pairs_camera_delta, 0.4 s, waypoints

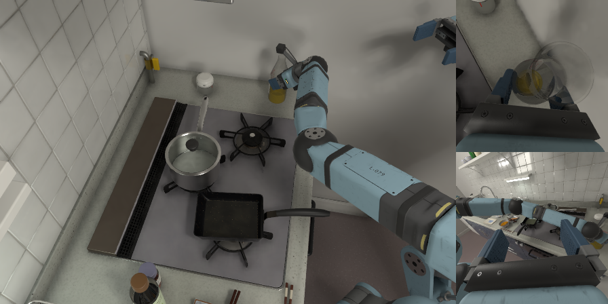R 494 -258 912, -93 33 -17, -36 -71 60, 94. L 181 -249 1307, -47 2 88, 74 -53 41, 63. Camera 975, 0 -61 -79

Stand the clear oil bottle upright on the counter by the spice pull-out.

R: position x=+0 y=+0 z=+0 | L: position x=+0 y=+3 z=+3 rotation rx=-0.3 ry=-0.3 rz=+0.3 grip=-9
